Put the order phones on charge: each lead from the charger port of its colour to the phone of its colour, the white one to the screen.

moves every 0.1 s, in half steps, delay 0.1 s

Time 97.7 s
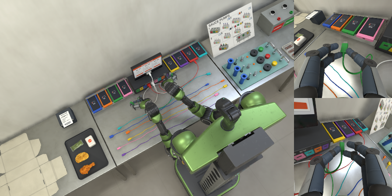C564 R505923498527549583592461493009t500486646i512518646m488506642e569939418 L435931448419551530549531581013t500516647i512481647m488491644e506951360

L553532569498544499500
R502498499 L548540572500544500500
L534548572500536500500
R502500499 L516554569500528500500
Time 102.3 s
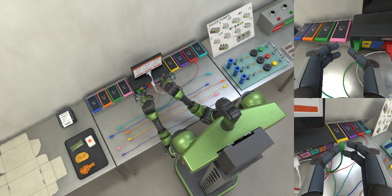C564 R502922496523549584592461497009t500486646i512518646m488506642e568938418 L440935463434551555573530561020t500521646i512481647m488486645e503950363

R418462431500480500500 L447442402500470500500
R405468425500478500500 L439446406501470498500
R399478424500478500500 L435448407501470498500
R395488425499478502500 L432448408500468500500
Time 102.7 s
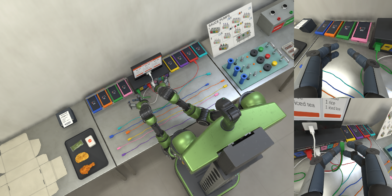C564 R487916485514549586592461508009t500486646i512518646m488506642e561935415 L429925446426551543562529573020t500520645i512482647m488483646e501950361

R392494426499476502500 L432448410500468500500
R392498428499476502500 L432448410500468500500
R393500430500476500500 L432448410500468500500
R393510430500476500500 L432448410500468500500
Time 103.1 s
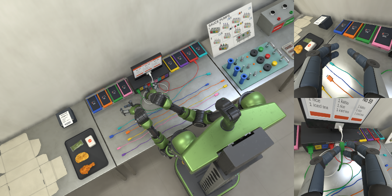C564 R466915472502549587590461520009t500486646i512518646m488506642e553929410 L416917430419552528547528583021t500520645i512482647m488483646e495949362

R394522433499476502500 L432448410500468500500
R401546439499478502500 L432448410500468500500
R409566447499480502500 L435450413500470500500
R419586456499482502500 L446458427500474500500
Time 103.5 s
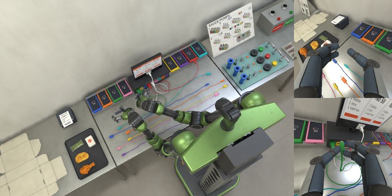C564 R447921461490549587586461532009t500486646i512518646m488506642e546924406 L403908413415552513531528591021t500520645i512482647m488483646e486946364

R431594466499484502500 L459468445500480500500
R446584472500488500500 L478480469
R462566481500490500500 L492490485
R480538490
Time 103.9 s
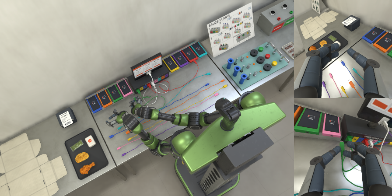C564 R434936455483549586583460539009t500486646i512518646m488506642e543921404 L396903404415552503521528594021t500520645i512482647m488483646e479943364

R493516496
hold
hold
hold
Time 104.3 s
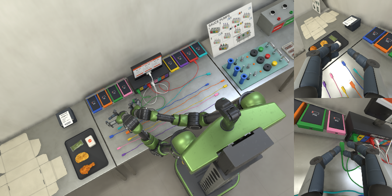C564 R432940454481549585582461541009t500486646i512518646m488506642e542920403 L396903404415552503520528594021t500520645i512482647m488483646e478943364

hold
hold
hold
R504496499
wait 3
B501504500
